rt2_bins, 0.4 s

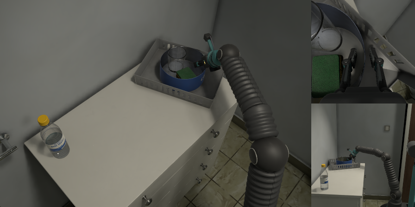R 640 -359 841, 61 -22 -76, -34 -94 0, 32. Camera 157 412 1720, 42 -43 -80, -71 -71 0

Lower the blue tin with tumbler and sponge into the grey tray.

0 116 133 161 128 128 128 170
